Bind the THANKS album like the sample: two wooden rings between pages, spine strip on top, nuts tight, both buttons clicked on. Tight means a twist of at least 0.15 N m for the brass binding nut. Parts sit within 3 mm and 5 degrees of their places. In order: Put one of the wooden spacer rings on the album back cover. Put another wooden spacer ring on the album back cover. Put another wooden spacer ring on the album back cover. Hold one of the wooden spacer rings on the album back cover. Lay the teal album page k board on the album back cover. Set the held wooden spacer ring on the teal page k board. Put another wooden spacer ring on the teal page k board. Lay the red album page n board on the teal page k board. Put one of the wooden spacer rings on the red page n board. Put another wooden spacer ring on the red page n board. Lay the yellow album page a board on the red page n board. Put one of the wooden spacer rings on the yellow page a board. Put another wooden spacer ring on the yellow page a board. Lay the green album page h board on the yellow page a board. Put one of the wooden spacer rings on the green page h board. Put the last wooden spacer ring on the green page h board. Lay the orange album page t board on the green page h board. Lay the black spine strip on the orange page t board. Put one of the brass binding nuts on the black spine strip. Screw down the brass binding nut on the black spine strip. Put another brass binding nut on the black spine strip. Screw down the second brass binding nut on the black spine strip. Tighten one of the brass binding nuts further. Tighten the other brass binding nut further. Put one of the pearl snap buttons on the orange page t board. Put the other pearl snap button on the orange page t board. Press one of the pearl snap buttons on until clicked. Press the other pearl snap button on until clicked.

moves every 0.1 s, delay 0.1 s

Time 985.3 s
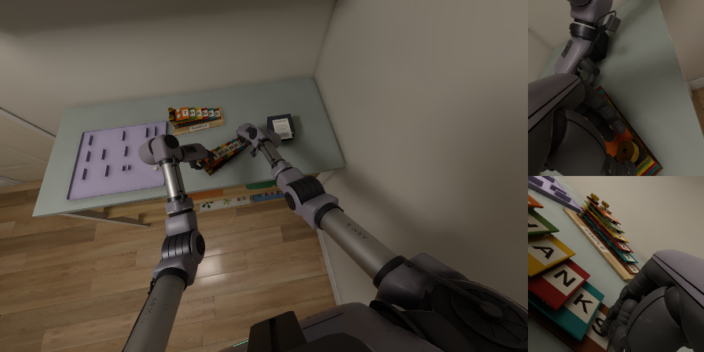C569 R472693372473594522428465560000t521544580i520538620m505543575r489540566l473537560e528622280 L436675329500600500423500436031t515476624i522431625m505430625r489460566l473462559e446635242 E483569

L501502499500466500500
L500503499500467500500
Ri501509504 L500506499500477501500
L500508500500489501500
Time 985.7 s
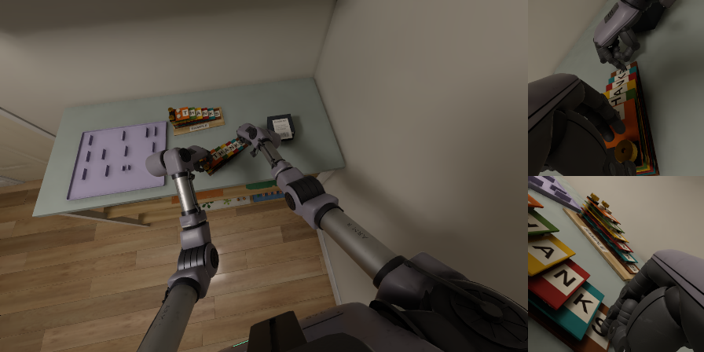C569 R472693372473594522428465560000t521544580i520539620m505543575r489540566l473537560e528622280 L436676328501600500457500410031t515476624i522431625m505430625r489460566l473462559e455641235 E483569

L500506500
L500503499500499500500
Ri501508504
Ri501507504
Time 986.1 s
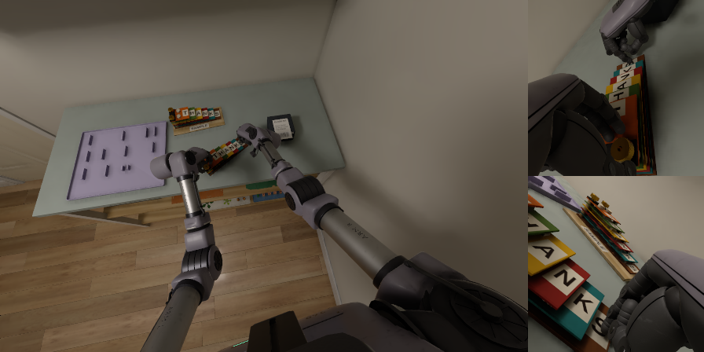C569 R472694372473594523428465560000t521544580i520538620m505543575r489540566l473537560e528622280 L436678329500600500461500408031t515476624i522431625m505430625r489460566l473462559e456641235 E483569

Lm500502500
L500501499t500496500i500503500m500505500
hold
L501501499500501500500i500503500m500505500
L500501499t500497500i500503500m500505500
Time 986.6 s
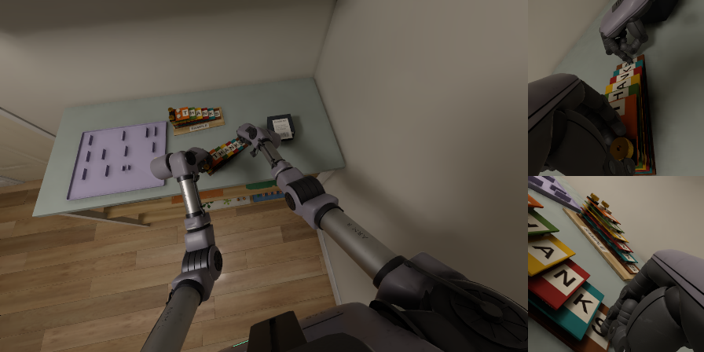C569 R472693372473594523428465560000t521544580i520538620m505543575r489540566l473537560e528622280 L436678328500600500460500408022t515472624i522434625m505436625r489460566l473462559e456641235 E483569

L500501499500501500500t500497500i500503500m500505500
Li500503501m500500499
Ri501508504 Lt500502500i500503500m500499499
L500501499500502500500i500504500
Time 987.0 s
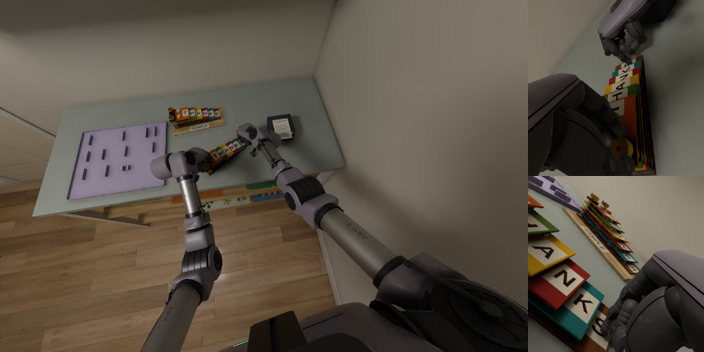C569 R472693372473594523428465560000t521544580i520538620m505543575r489540566l473537560e528622280 L436678328500600500459500409020t515472624i522437626m505436625r489460566l473462559e455641235 E483569

Ri501509504 L500500499500512500500
L500500499500523500500t501484496i499508498m500507498r500500499l500500499
Ri501509504 L499500499500535500500t503468488i499515494m500514494r500500497l500500497
L499500499500543500500t505459481i498520491m500519491
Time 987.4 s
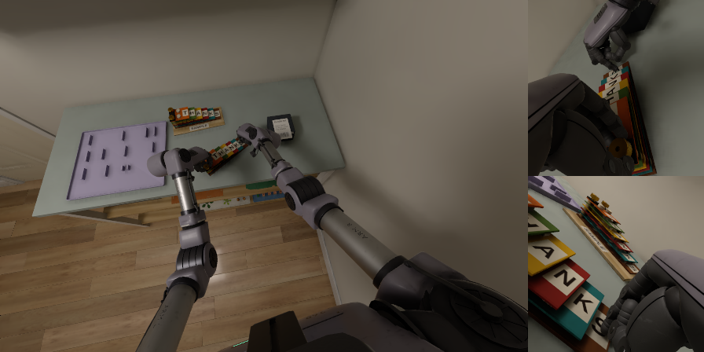C569 R472693372473594523428465560000t521544580i520538620m505543575r489540566l473537560e528622280 L436679328500600500435500424015t516469624i522439625m505438624r489460564l473462558e449638238 E483569

L499499500500548500500t504462481i498520491m500518491r500500497
L500499500500547500500t503462481i498521491m500519491r500500497l500500498
L500499500500539499500l500500498
L500499500500528499500m500518491r500500497l500500498
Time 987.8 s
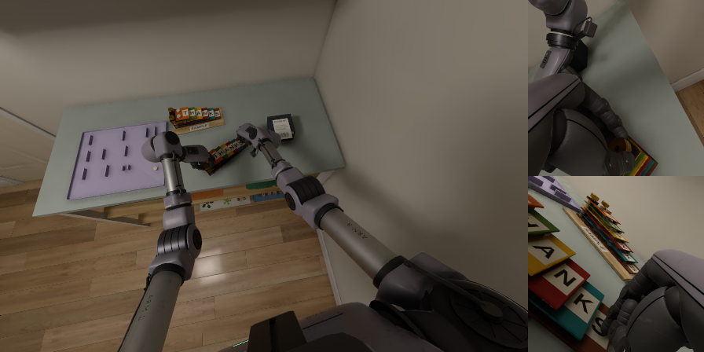C569 R472693372473594523428465560000t521544580i520538620m505543575r489540566l473537560e528622280 L436679328500600500402500480014t518468624i522440625m505439624r489460560l473462555e441626252 E483569

L501499500500515500500l500500498
Ri501508504 L501499500500506500500r500499497l500499498
hold
Lt501462480r500499498l500499498
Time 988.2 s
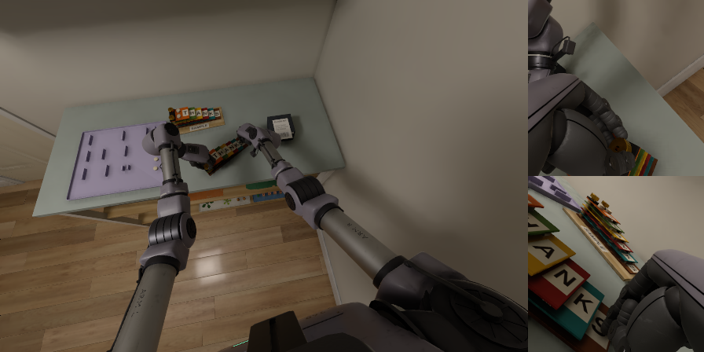C569 R472693372473594523428465560000t521544580i520538620m505543575r489540566l473537560e528622280 L436678328500600500401500488014t518468624i522440625m505439624r488459557l473461553e440621255 E483569

Lt500470487i499516494m500514494
Lt500489497i500506498m500505498r500500501l500501500
Lt500501500i500499500m500500499
Lm500499500l500500501
Li500499500
Lt500499500m500499500
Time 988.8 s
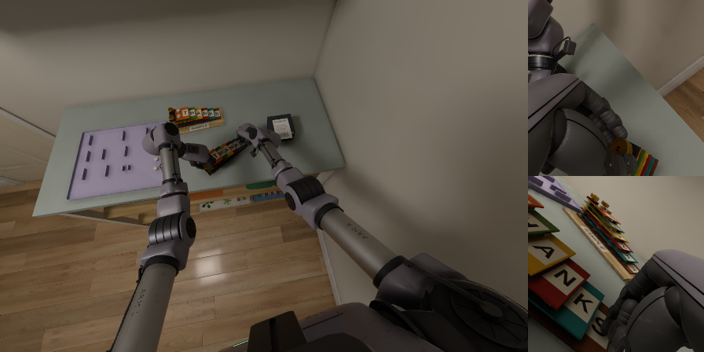C569 R472693372473594523428465560000t521544580i520538620m505543575r489540566l473537560e528622280 L436678328500600500401500488019t518471624i522438625m505437625r488459558l473461553e440621255 E483569

Lt500501500i500497500m500497500
Lt499506500i501494500m500493500r500501502l500501502
Ri501507503 Lt497507499i501493500r500501505l500501504
Lt497505500r500501506l500501505
Lt498501500r500500505
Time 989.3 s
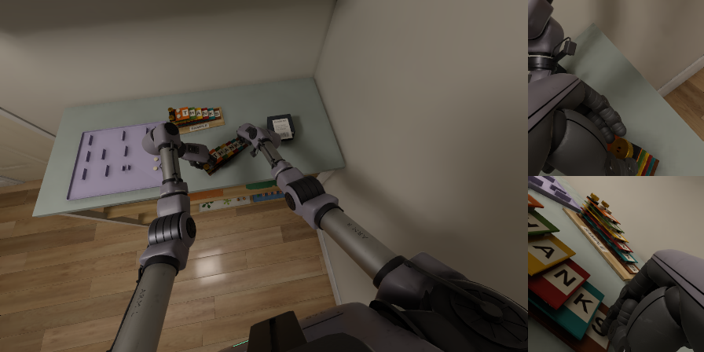C569 R472694372473594523428465560000t521544580i520538620m505543575r489540566l473537560e528622280 L436678328500600500401500488031t517477624i522431625m505431625r489460561l473462556e440621255 E483569

Lr500500503l500500503
Lr500500502
Ri500506503 L500500499t500499500
Ri500505503
hold
Ri500504503
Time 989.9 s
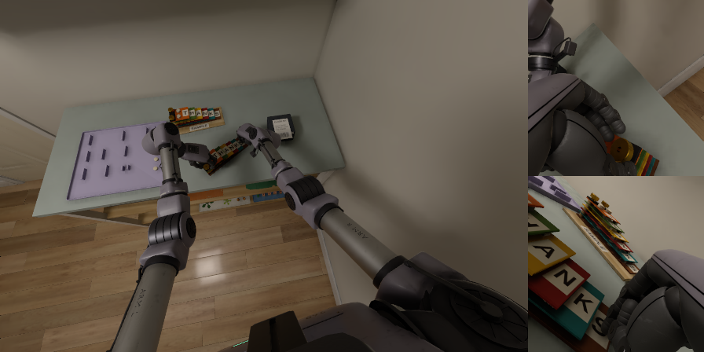C569 R472693372473594523428465560000t521544580i520538620m505543575r489540566l473537560e528622280 L436678328500600500401500488031t515476624i523430625m505430625r489460566l473462559e440621255 E483569

Ri500504502
hold
L500500499
L499497500500499500500
L499494500500496500500
Ri500503502 L499493500500485500500
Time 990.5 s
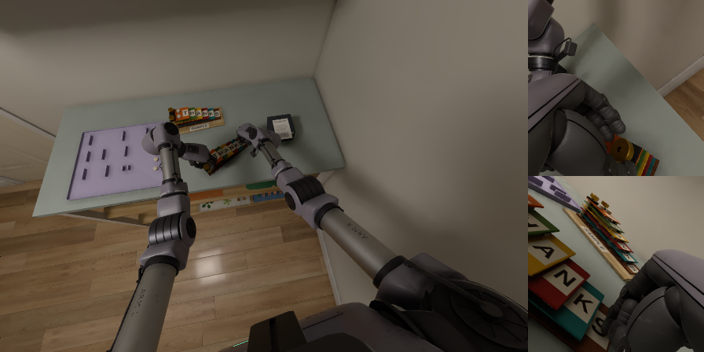C569 R472694372473593523428465560000t521544580i520538619m505543575r489540566l473537560e528622280 L436677329500600500401500487031t515476624i523430625m505430625r489460566l473462559e440622255 E483569

L500495499499473500500
L500499498499466500500
Ri500503502 L501500499500465500500
L501501499500464500500
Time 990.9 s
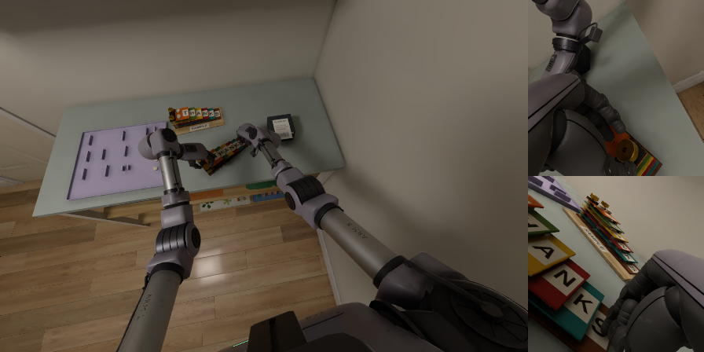C569 R472693372473593523428465560000t521544580i520538620m505543575r489540566l473537560e528621280 L435675329500600500413500451031t515476624i523430625m505430625r489460566l473462559e444633245 E483569

L501501499500465500500
L501502499500465500500
Ri500504502 L501504499501466500500
L500507499500477500500
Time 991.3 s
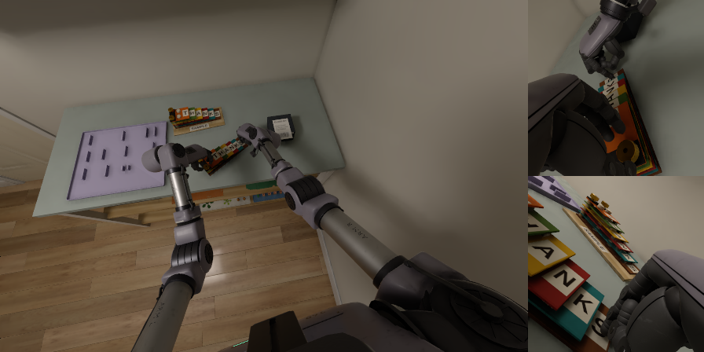C569 R472693372473593523428465560000t521544580i520537620m505543575r489540566l473537560e528621280 L436676329500600500446500416031t515476624i523430625m505430625r489460566l473462559e453640236 E483569

Ri500505502 L500508499500489500500
L500505500500497501500
hold
hold
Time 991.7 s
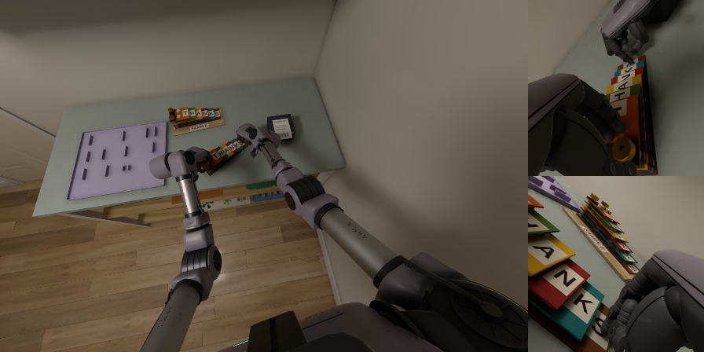C569 R472694372473593523428465560000t521544580i520538620m505543575r489540566l473537560e528622280 L436678329500600500460500408031t515476624i523430625m505430625r489460566l473462559e455641235 E483569

L500501499500500500500
L500501499t500499500i500502500m500501500
Ri500503502 Lt500496500i500505500m500504500
L501502499
L501502499500501500500t500496500i500505500m500504500
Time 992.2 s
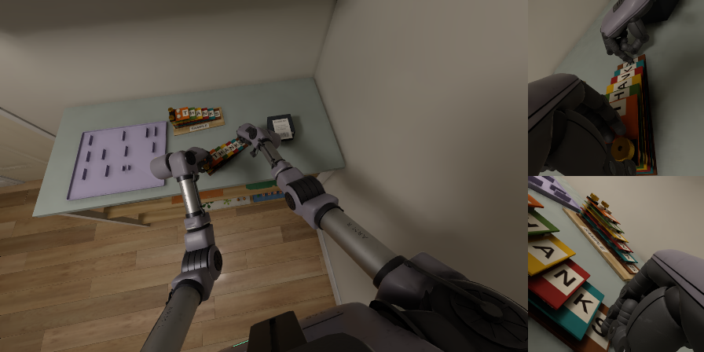C569 R472694372473593523428464560000t521544580i520538620m505543575r489540566l473537560e528622280 L436678329500600500460500408025t515473624i522434625m505433625r489460566l473462559e455641235 E483569

Ri500503502 Lt500496500i500505500m500504500
Li500505500m500504500
L500500499500501500500t500501500i500505500m500504500
Li500501500m500504500
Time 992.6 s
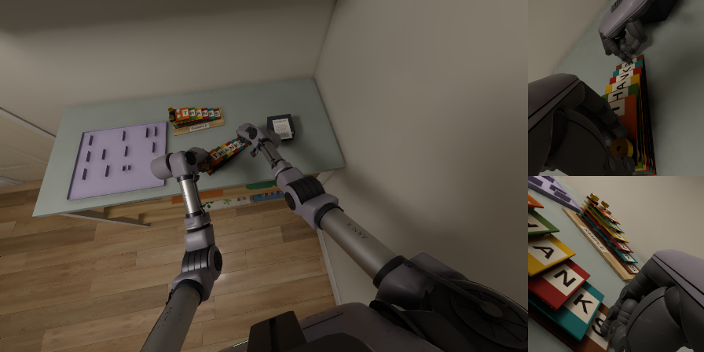C569 R472693372473593523428465560000t521544580i520537620m505543575r489540566l473537560e528622280 L436678329500600500459500409019t515472625i522438626m505437625r489460566l473462559e455641235 E483569

Ri500504502 L500500499499503500500t500491498i500505499m500503499
L500501498499511500500t502474491i499513495m500510495r500500498l500500498
L500501498500521500500t504463484i498519492m500516491r500500497
Ri500505502 L500500499500526500500l500500497
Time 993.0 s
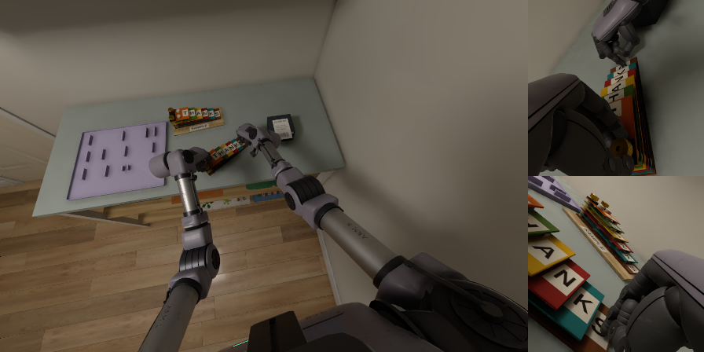C569 R472693372473593523428464560000t521544580i520537620m505543575r489540566l473537560e528622280 L436678329500600500446500416015t516469624i522440625m505439624r489460564l473462558e452640237 E483569

L500500499500526500500t503463482i498520491m500517491r500500497
L500500499500524499500t502462481i498522490m500518491r500500497l500500498
L500499499500521499500m500517491l500500498
L500499500500513500500r500500497l500500498
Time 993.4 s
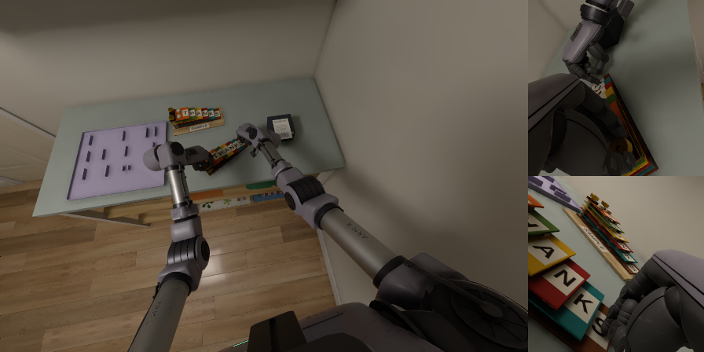C569 R472694372473593523428464560000t521544580i520538619m505543575r489540566l473537560e528622280 L436678328500600500420500441014t518468624i522439625m505440624r489460560l473462555e446635242 E483569

hold
Ri500504502 L501500499500501500500t501463481r500499497l500499498
Ri500503502
hold
Ri500502502 Lt500463481r500499499l500499498
